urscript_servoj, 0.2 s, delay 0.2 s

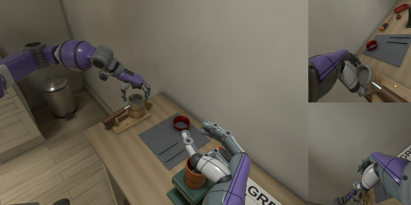R joints 77 80 -27 103 144 -43 45, 518 -243 370, 0 100 0, 98 0 -17, 30, tips 15 24 124, 24 69 125, 6 70 125, -10 40 66. L joints 105 60 -72 108 66 -61 30, 570 204 99, 1 -4 -100, -94 34 -2, 77, tips 15 0 124, 24 -93 125, 6 -93 125, -10 -41 63. Torso joints 345. Base. Camera 346 -409 646, 34 67 -66, 89 -46 -1
servoj([1.3385, 1.3989, -0.4657, 1.8041, 2.5164, -0.7437, 0.7902]) # right
rq_move(174) # right
set_thumb([0.015, 0.024, 0.124]) # right
set_index([0.024, 0.069, 0.125]) # right
set_middle([0.006, 0.070, 0.125]) # right
set_ring([-0.010, 0.040, 0.066]) # right
servoj([1.8345, 1.0442, -1.2483, 1.8829, 1.1554, -1.0683, 0.5317]) # left
rq_move(50) # left
set_thumb([0.015, 0.000, 0.124]) # left
set_index([0.024, -0.093, 0.125]) # left
set_middle([0.006, -0.093, 0.125]) # left
set_ring([-0.010, -0.041, 0.063]) # left
set_torso([0.345])
set_base([0.000, 0.000, 0.0000])

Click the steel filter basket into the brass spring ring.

rq_move(175) # right
set_middle([0.006, 0.069, 0.125]) # right
set_ring([-0.010, 0.040, 0.065]) # right
servoj([1.8414, 1.0416, -1.2472, 1.8832, 1.1570, -1.0802, 0.5311]) # left
rq_move(49) # left
set_index([0.023, -0.093, 0.125]) # left
set_middle([0.007, -0.093, 0.125]) # left
set_ring([-0.010, -0.041, 0.066]) # left
set_base([0.000, 0.000, 0.0001])
